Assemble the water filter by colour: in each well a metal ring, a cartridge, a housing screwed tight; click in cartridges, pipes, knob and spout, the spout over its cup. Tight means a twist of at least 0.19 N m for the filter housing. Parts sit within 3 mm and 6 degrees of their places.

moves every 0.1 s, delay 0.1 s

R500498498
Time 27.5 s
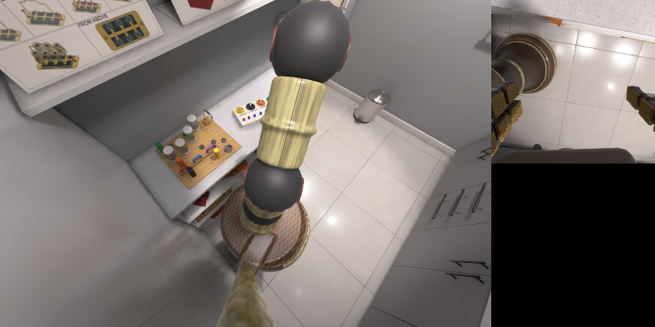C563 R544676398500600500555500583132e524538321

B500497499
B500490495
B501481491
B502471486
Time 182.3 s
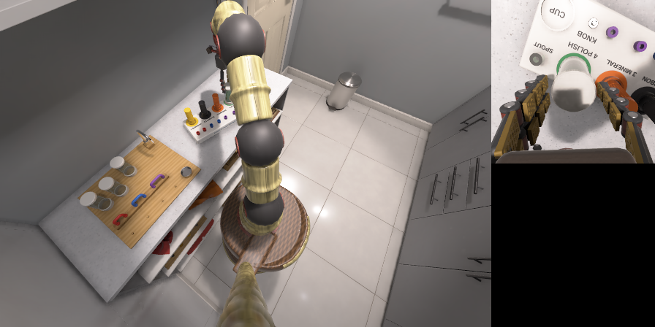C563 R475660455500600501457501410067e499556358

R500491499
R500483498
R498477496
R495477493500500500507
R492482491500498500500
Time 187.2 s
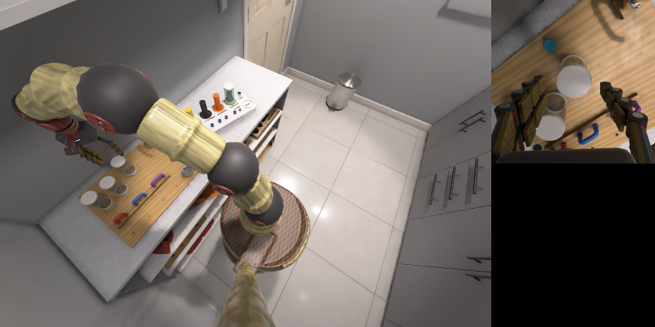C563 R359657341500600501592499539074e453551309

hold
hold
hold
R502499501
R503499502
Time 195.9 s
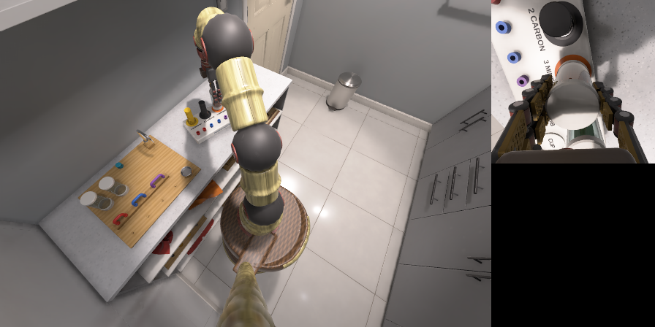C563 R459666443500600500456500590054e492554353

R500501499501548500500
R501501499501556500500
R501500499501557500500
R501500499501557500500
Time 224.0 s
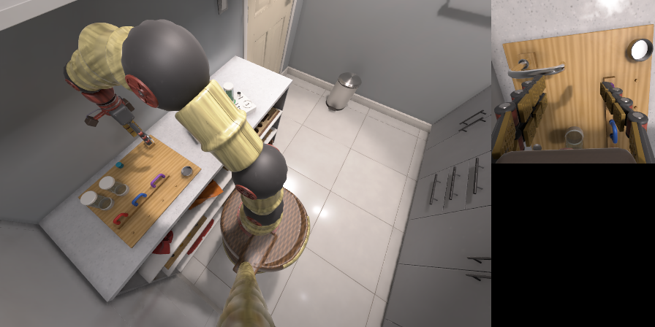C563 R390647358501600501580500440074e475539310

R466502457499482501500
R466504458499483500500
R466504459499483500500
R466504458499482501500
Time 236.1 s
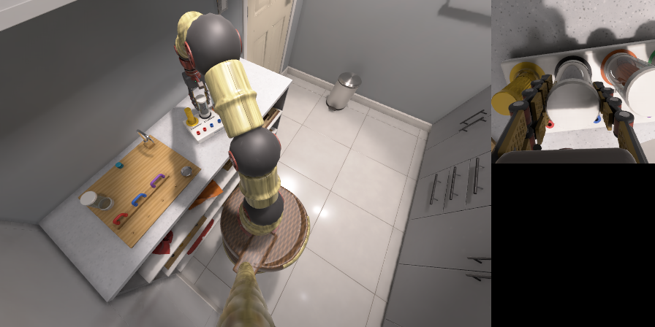C563 R442667429500600500589500546054e486551345

R501501499500554499500
R501501499500554499500
R501501499500554499500
R501501499500554499500
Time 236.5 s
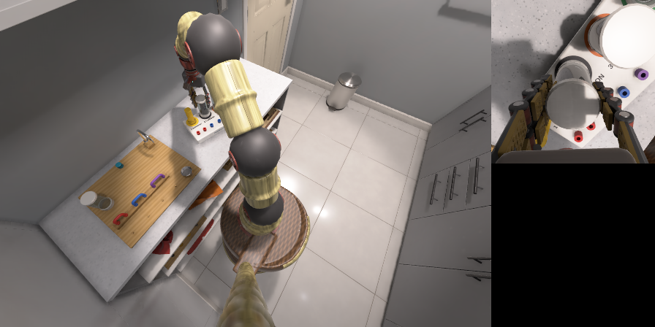C563 R442667429500600500596500472054e486551345

R501501499500554499500
R501500499500554500500
R501500499500554500500
R501500499500554500500
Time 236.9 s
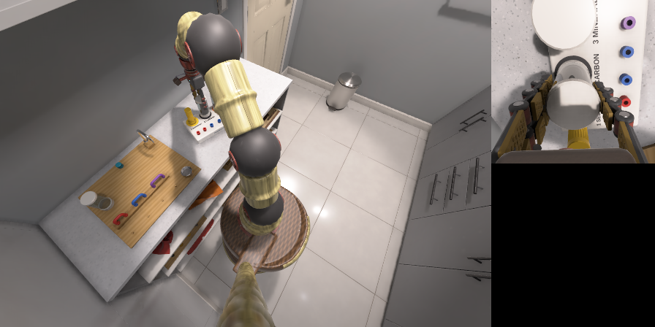C563 R442667429500600500549500413054e486551345

R501500499500555500500
R501500499500555500500
R501500499500554500500
R501500499500554500500
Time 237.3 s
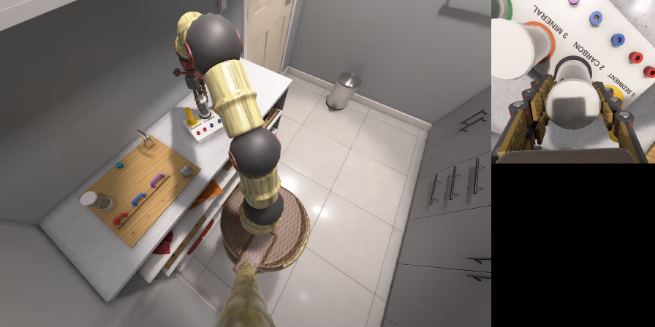C563 R442667429500600500475500403054e486551345

R501500499500551500500
R501500499500533500500
hold
hold
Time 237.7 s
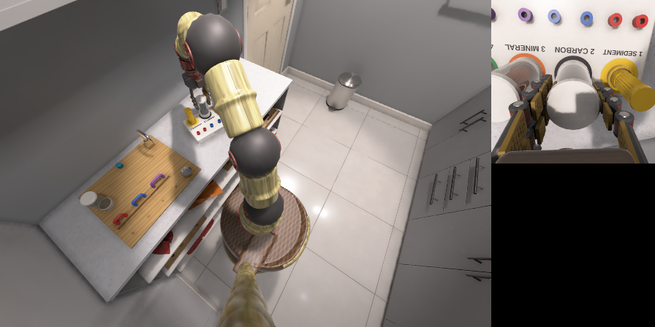C563 R442667429500600500426500432054e486551345

hold
R501500499500501500513
hold
hold
hold
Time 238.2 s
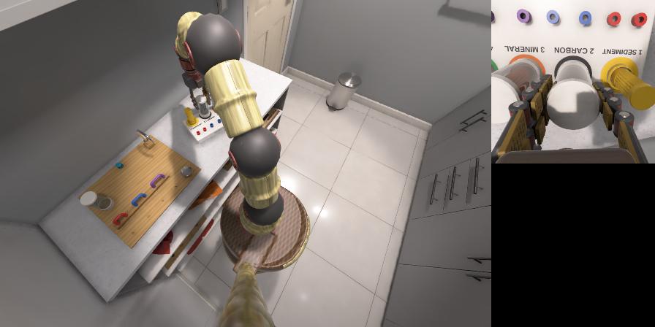C563 R442667429500600500426500433054e486551345

hold
hold
hold
hold
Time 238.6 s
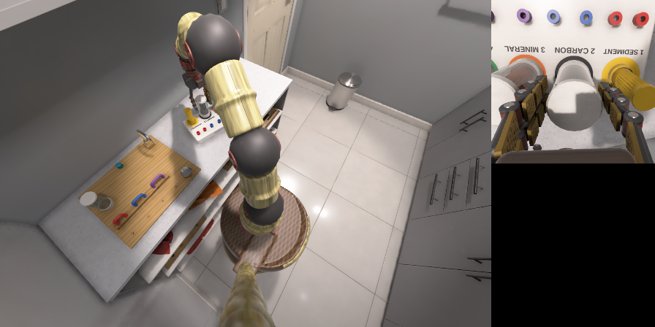C563 R442668429500600500426500433067e486551345

R500488498500495500500
R499472499500488500500
R499467500500475500500
R500480499500458500500
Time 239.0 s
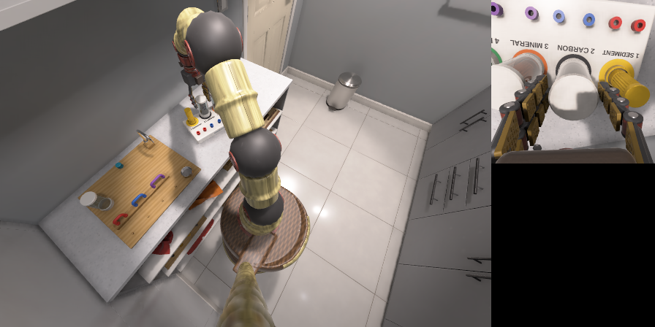C563 R442661429500600500434500425067e487550343

R501495498500447500500
R500500499500443500500
R500498499500443500500
R501498498500442500500
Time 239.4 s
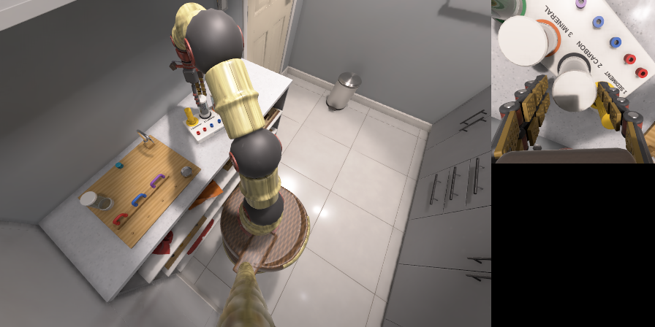C563 R442659429500600500503500400067e487549343

R501498498500442500500
R501498498500443500500
R500498499500443500500
R500498499500443500500
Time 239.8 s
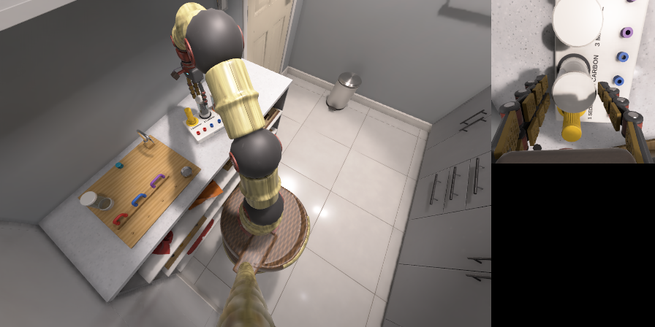C563 R442658429500600500575500434067e487549343

R500499498500442500500
R501498498500442500500
R501498499500443500500
R501498499500443500500
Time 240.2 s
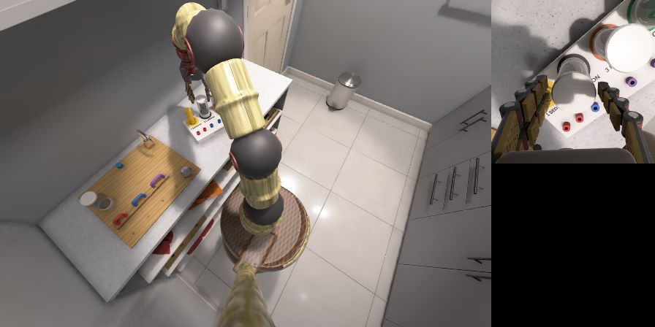C563 R442658429500600500599500511067e487549343

R500499499500443500500
R500498499500443500500
R500498498500443500500
R500498498500442500500
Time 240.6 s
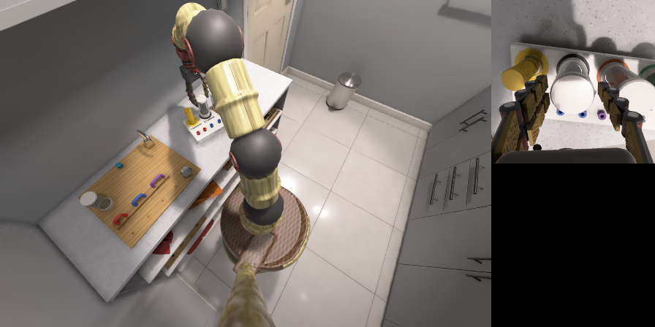C563 R442659429500600500559500580067e487549343

R500498498500442500500
R500498499500443500500
R500498499500443500500
R500498499500443500500
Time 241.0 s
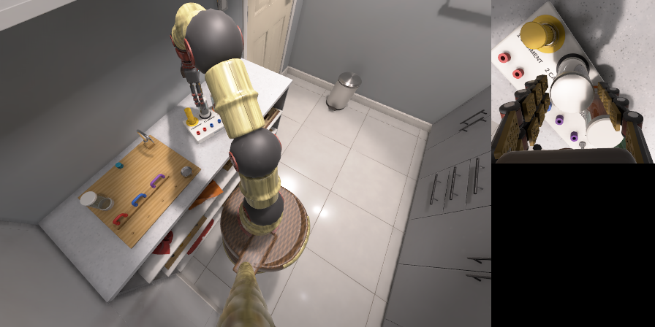C563 R442659429500600500481501598067e487549343

R501498499500442501500
R501498498500442501500
R501498498500453500484
R500498498501471500500
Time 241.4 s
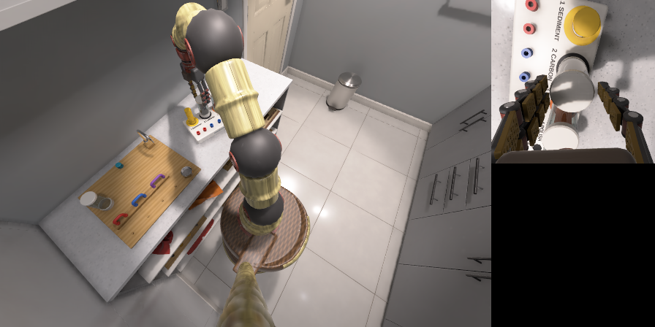C563 R442659429500600500415500553067e487549343

R500498499501487500500
hold
hold
hold
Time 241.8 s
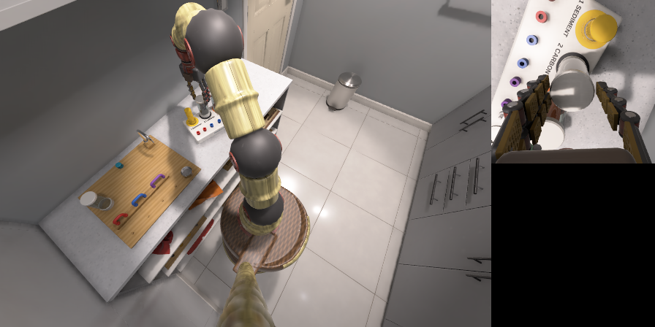C563 R442658429500600500407500537059e487549343

R499499499500504500500
R499500499500512500500
R499501499500526500493
R499501499500542500500
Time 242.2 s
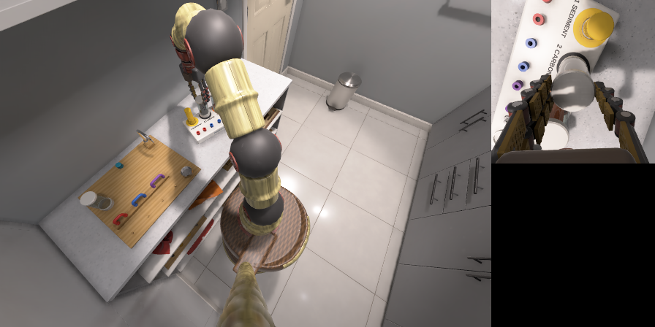C563 R442658429501600500412500547056e486549343

R499501499500553500500
R499501499500558500500
R499501499500559500500
R499501499501558500500
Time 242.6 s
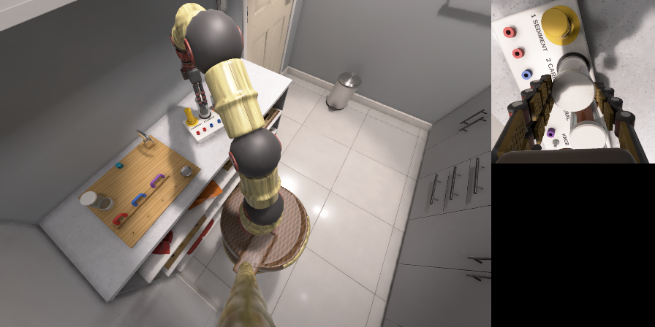C563 R442658429501600500467500595056e486549344

R498501500501558500500
R498501500501559500500
R498501500501559500500
R498500500501558500500
